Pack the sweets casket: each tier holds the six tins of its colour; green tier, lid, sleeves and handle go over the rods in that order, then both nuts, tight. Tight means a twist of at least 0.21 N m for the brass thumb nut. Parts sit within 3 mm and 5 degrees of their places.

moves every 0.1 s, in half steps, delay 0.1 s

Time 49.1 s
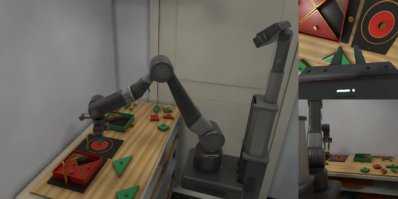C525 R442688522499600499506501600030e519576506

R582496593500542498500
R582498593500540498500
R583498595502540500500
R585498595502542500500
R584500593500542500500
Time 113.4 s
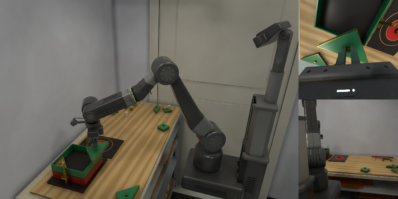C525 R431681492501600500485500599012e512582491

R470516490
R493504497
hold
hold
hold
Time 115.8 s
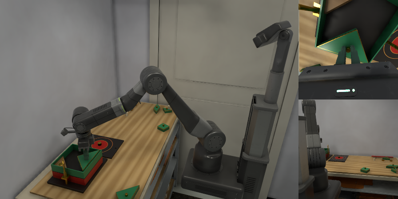C525 R425691490500600501485500599012e506587489

R504508501
R504508499
R504510499
R504508501
R502508502
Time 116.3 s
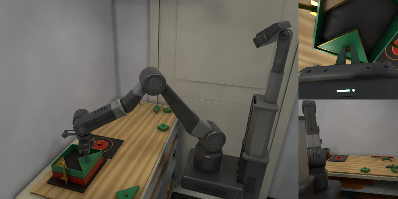C525 R425694490500600501485500599012e505588489

R502506502
hold
hold
R502498502500500500518
hold
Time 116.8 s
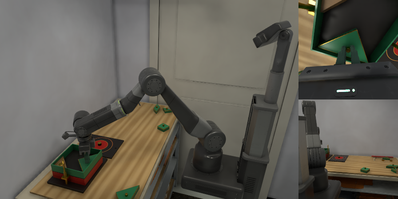C525 R425695490500600500485500599012e504588489

hold
hold
R504496499
R504480501
R505458507
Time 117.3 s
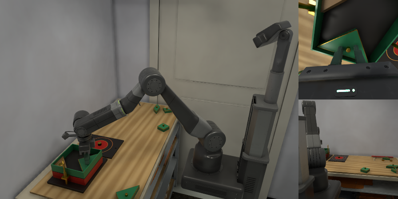C525 R425694490500600500485500599030e505588489

R519448536500502502500
R538454569500506500500
R555464599500510500500
R563476616500512500500
R566484620500512500500
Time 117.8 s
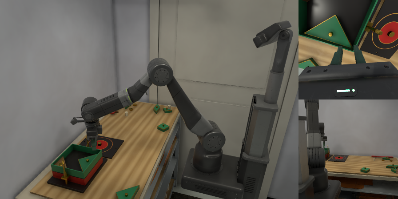C525 R436683510500600500491500600030e516578499

R561490614500512500500
R558494609500510500500
R558494609500510500500
R560496608502512500500
R560496608502512500500
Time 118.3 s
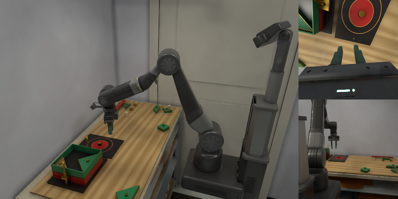C525 R452682541499600500502500600030e525572512

R558498607500510500500
R558498607500510500500
R558498609502512498500
R558500609502512498500
R558502607502510500500
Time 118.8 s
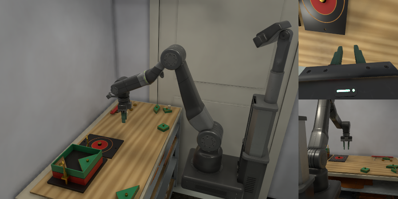C525 R468682571500600499513501599030e530572525

R558502607502510500500
R558504607502512500500
R558506607502512500500
R560508606500510500500
R560510604500510500500
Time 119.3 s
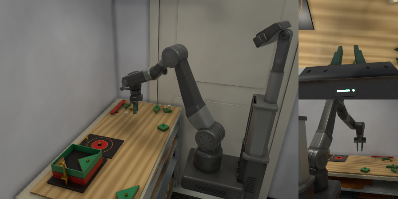C525 R484683601500600499522501597030e533575540

R558514605502512500500
R556516605502512500500
R558520605502510500500
R557524603502510500500
R557528601502510500500
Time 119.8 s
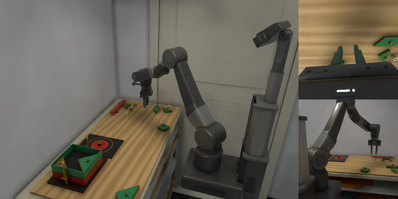C525 R499689630500600500532500595030e535583558

R555532601502510500500
R555532601502510500500
R555534599500510500500
R549530586500510500500
R538524569502508500500
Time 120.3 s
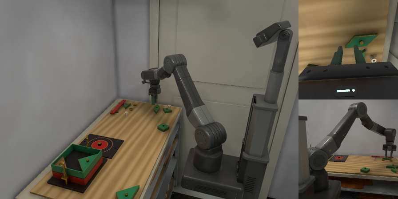C525 R514698658500600499541501591030e538599578

R524512541
R510504513
R502498500
hold
hold
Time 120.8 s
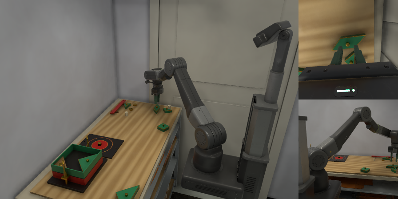C525 R517700663500600500543500590030e539602582

hold
R501498496
R499498494
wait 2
R502500498
R501516496
